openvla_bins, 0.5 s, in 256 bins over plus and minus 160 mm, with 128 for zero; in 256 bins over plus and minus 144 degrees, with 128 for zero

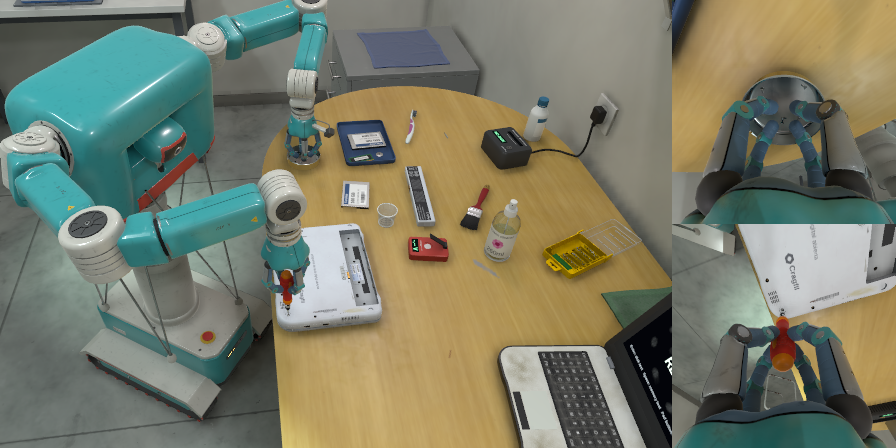R -91 112 1023, -2 73 69, 60 55 -57, 17, tips 0 -16 122, 14 0 122, 0 14 122, -16 0 122. L -90 -193 1492, -3 72 70, 16 69 -70, 22, tips 0 17 123, 18 0 123, 0 -18 123, -18 0 123. Base. Camera 1674, 3 -72 -69

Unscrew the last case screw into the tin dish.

128 130 129 126 168 167 4 128 128 128 128 128 128 128 128 128 128 129 128 128 128 128 128 128 128 44 128 128 128 128 128 128 128 128 128 128 128 128 128 128 128
